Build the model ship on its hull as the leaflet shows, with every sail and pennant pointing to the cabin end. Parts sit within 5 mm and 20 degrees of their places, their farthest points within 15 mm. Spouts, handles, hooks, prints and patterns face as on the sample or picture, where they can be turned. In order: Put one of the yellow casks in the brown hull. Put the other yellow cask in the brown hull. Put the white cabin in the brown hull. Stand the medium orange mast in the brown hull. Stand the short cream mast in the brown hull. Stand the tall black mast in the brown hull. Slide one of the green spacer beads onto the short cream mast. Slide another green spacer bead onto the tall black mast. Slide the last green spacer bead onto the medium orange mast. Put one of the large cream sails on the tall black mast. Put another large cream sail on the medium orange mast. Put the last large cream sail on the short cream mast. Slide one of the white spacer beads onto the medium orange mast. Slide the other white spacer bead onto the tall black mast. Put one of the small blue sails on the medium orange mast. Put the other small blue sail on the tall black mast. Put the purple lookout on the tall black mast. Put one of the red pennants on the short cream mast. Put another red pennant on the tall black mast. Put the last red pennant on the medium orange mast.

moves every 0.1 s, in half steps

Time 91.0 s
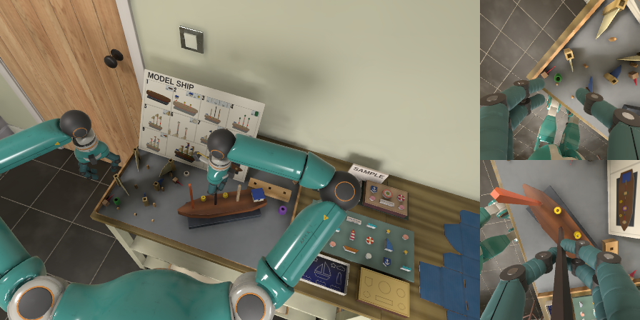C557 R500705359497600502543499590000t500493646i512509647m488503644e570649329 L408714375500600500594500535040t500529646i512472647m488473647e350662328

R500524500t500506498i500490496
R500522500497500501500
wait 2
Rt500506497m500500499
hold
Rt500505498i500493498
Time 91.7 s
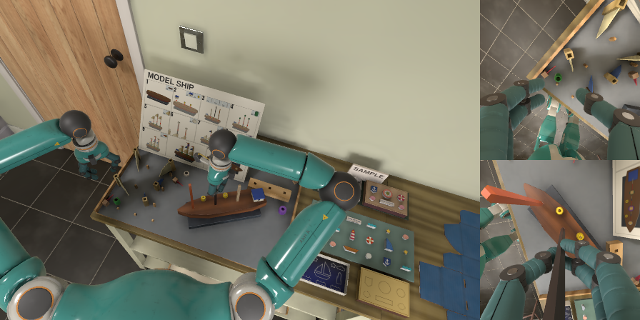C557 R499707359495600499544503590000t500492646i512509647m488503645e571651330 L408714375500600500594500535040t500529646i512472647m488473647e350662328

Rt500502499i500498499m500500501
Rt500499500i500501500m500501501
Rt500498500i500502500m500502501
Rt500497500i500503500m500504500
Rt500496500i500504500m500505500
Rt500489499i500510499m500511500
Rt500491499i500507499m500511501
Rt500494499i500504500
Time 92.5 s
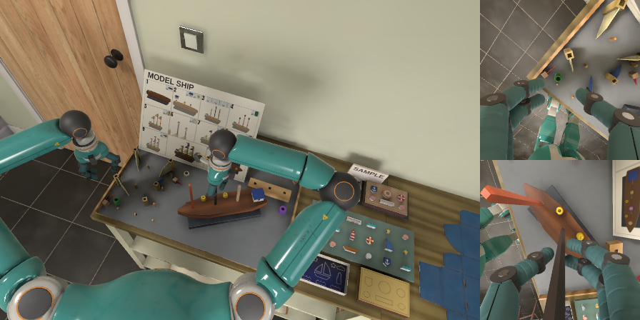C557 R499707359495600500544503590017t500482646i512518646m488514646e571651330 L408714375500600500594500535040t500529646i512472647m488473647e350662328

hold
hold
hold
R503522502
R504530505
R505536503
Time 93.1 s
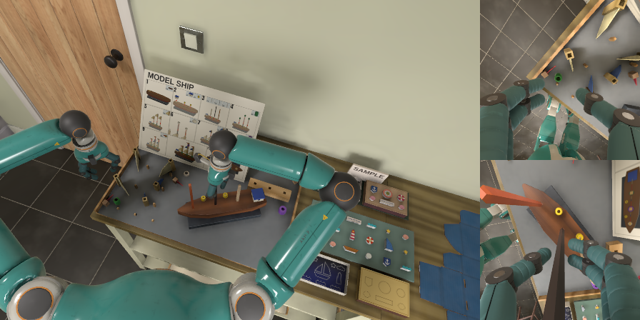C557 R499708360495600500544502590021t500480645i512519647m488518646e571651330 L408714375500600500594500535040t500529646i512472647m488473647e350662328

R505542503
R505548503
R506546502e498508506
R506544499
R504540498
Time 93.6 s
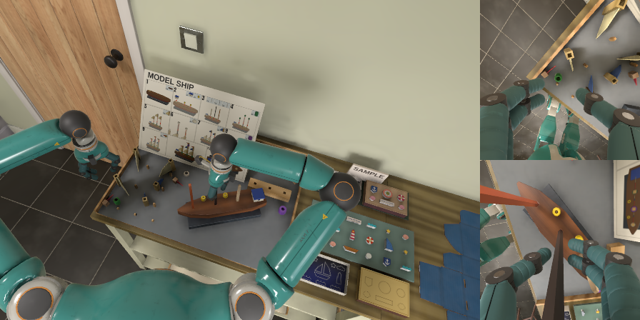C557 R500713360494600500544502590021t500480645i512519647m488518646e572652330 L408714375500600500594500535040t500529646i512472647m488473647e350662328

hold
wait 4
R504528500
R504530500
R504532500
hold
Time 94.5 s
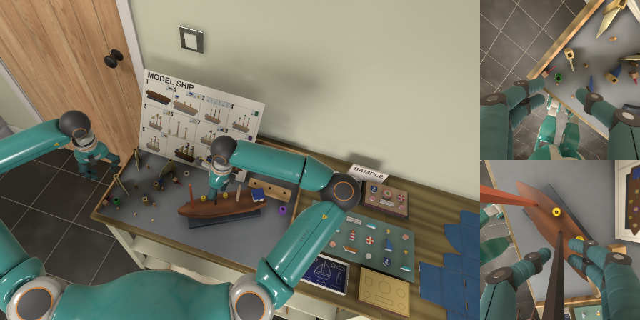C557 R500714360494600501544502590021t500480645i512519647m488518646e572653330 L408714375500600500594500535040t500529646i512472647m488473647e350662328

hold
R500516500
R500504500
R499496502
R498488499t500496500i500504499m500505500
R498474499i500504499
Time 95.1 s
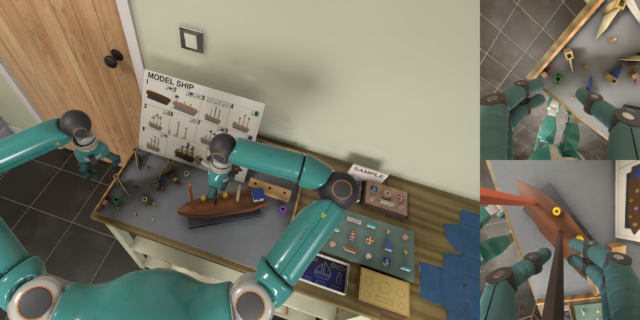C557 R500712360495600499544503590022t500479645i512519647m488518646e571652331 L408714375500600500594500535040t500529646i512472647m488473647e350662328

R500460500i500504500
R502442497502506501500
R508424491504510500500
R521414483504512500500e514470464
R537422476503512502500
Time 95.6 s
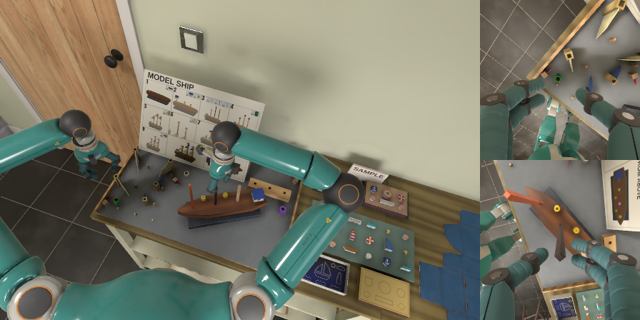C557 R502696358495600502549501587029t500476645i512523647m488522646e572647326 L408714375500600500594500535040t500529646i512472647m488473647e350662328

R564462479503512502500
R586504492503512502500
R593532510503510502500
R592538527503510502500
R587536542504512500500
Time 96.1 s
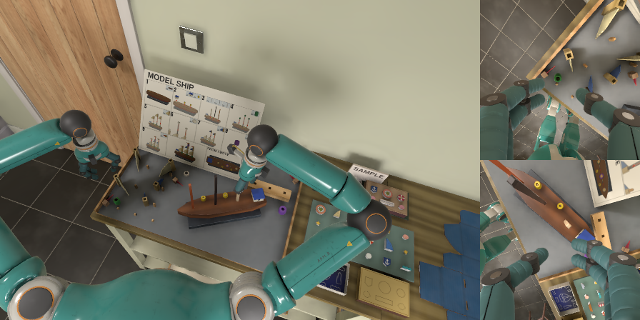C557 R523695358492600506558500582029t500476645i512523647m488522646e586654312 L408714375500600500594500535040t500529646i512472647m488473647e350662328

R585534553504512500500
R582530558503512502500
R580528561503512502500
R579528566505512503500e508510491
R574526570505512503500
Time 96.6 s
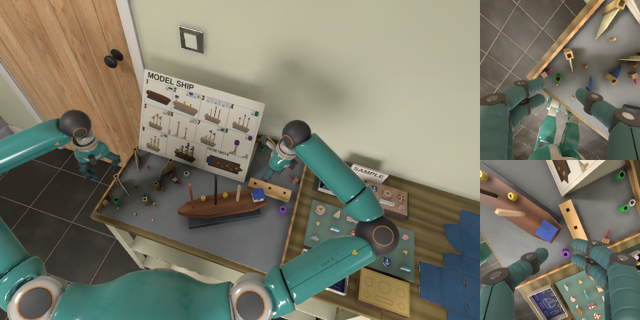C557 R545704373491599510567499575029t500476645i512523647m488522646e592660307 L408714375500600500594500535040t500529646i512472647m488473647e350662328

R570526572505512503500
R566528574504512500500
R560530580504512500500
R555530584505512503500
R546534587505512503500
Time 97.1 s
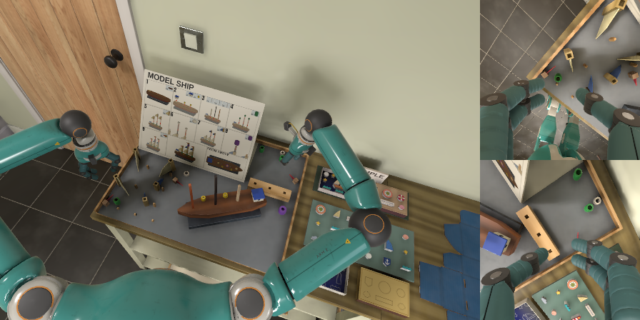C557 R563711394490598514574498567029t500476645i512523647m488522646e589662314 L408714375500600500594500535040t500529646i512472647m488473647e350662328

R534538591505512503500e465506558
R509544592505510503500
R486546588505510503500
R461550579505512503500
R444552568505512503500
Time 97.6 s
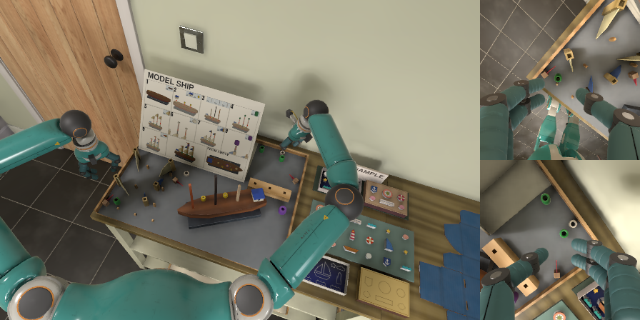C557 R564723417488598519581499559029t500476645i512523647m488522646e578667331 L408714375500600500594500535040t500529646i512472647m488473647e350662328

R431556558505512503500
R429558547504512505500
R434560536504512505500
R443558525504510505500
R461550515503506502500e484514514
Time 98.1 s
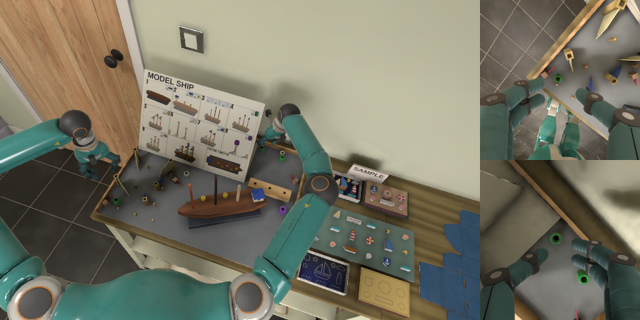C557 R547739429487596523587500550029t500476645i512523647m488522646e568674342 L408714375500600500594500535040t500529646i512472647m488473647e350662328

R478540507
R492522502
R498510499
hold
hold
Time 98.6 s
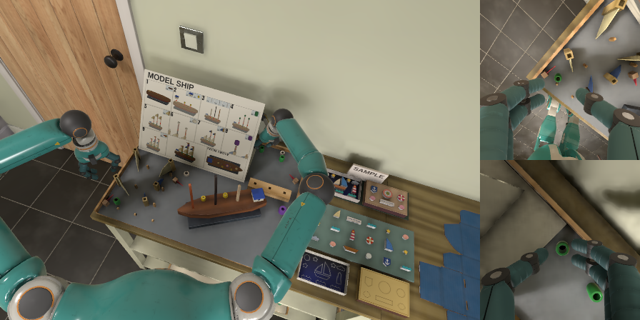C557 R545744430487596524587500549029t500476645i512523647m488522646e567676343 L408714375500600500594500535040t500529646i512472647m488473647e350663328

R502504501501502503500
R502508504
R502516504
R499522502
R500528500
